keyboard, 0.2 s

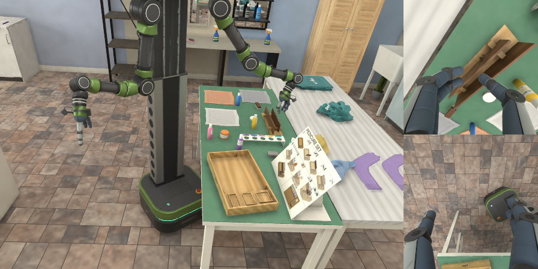R -512 792 1139, 0 100 0, -10 0 99, 126, tips 0 -75 146, 12 74 147, -12 74 147. L 615 918 1730, 3 100 5, -80 6 -60, 27, tips 0 23 146, 12 -21 146, -12 -21 146. Base. Camera 1866, 4 56 83, 100 -7 0

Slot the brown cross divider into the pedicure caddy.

L> w3 k1 e8 j1
